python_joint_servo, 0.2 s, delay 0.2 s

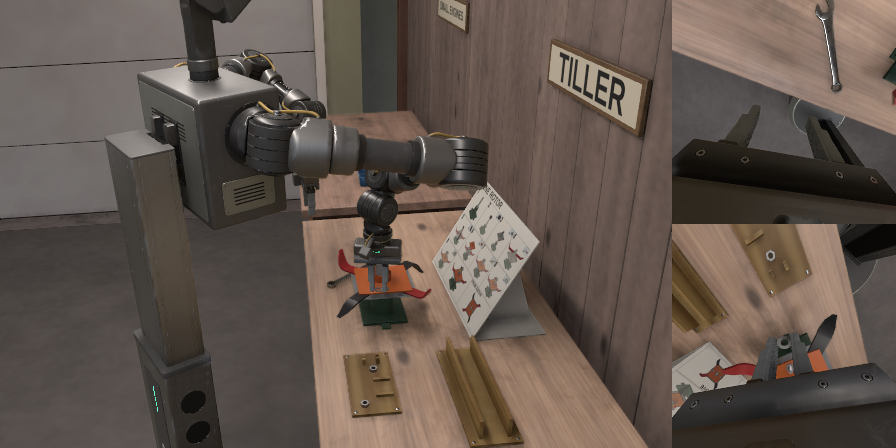R joints 80 29 -115 126 -71 -24 138, 351 -204 989, 0 0 -100, -73 68 0, 19. L joints 90 37 -117 114 -65 -11 -36, 440 261 1021, 0 0 -100, -35 -94 0, 64. Torso joints 940. Base. Camera -485 -1333 1808, 49 77 -42, 83 -55 -4
right.servo_j([1.392, 0.507, -1.999, 2.207, -1.235, -0.425, 2.412])
right.gripper.move(0.019)
left.servo_j([1.563, 0.640, -2.045, 1.991, -1.132, -0.192, -0.623])
left.gripper.move(0.064)
torso.move(0.940)
base.move(0.000, 0.000, 0.000)

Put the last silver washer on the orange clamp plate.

right.servo_j([1.534, 0.266, -1.931, 1.980, -1.239, -0.181, 2.616])
right.gripper.move(0.015)
left.servo_j([1.559, 0.639, -2.046, 1.987, -1.129, -0.195, -0.626])
torso.move(0.942)
